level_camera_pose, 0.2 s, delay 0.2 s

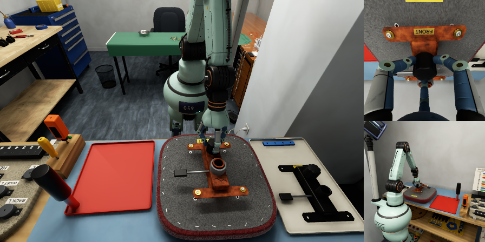R 123 504 412, 2 96 -27, 89 -14 -44, 42, tips 0 -27 146, 25 14 146, -27 16 148. Base. Camera 679, 1 68 73, 100 -1 0
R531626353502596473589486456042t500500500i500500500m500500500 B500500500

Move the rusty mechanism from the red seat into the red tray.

R529625353502596471589485456027t500527487i468482480m535481479
